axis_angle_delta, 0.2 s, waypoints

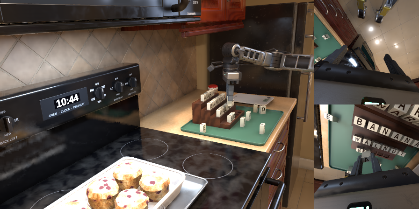R 421 -434 130, 1 0 -100, -29 -96 0, 25. L 280 -12 276, 0 0 -100, 0 100 0, 110. Camera 1006 612 470, -22 -93 -29, -97 25 -6

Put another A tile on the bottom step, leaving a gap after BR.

right position: -4.3 -2.5 -1.4; rotation: 0.02 0.02 -1.00 21.5; gripper: 0.0
left position: 0.0 0.0 0.0; rotation: 0.17 -0.58 0.79 0.1
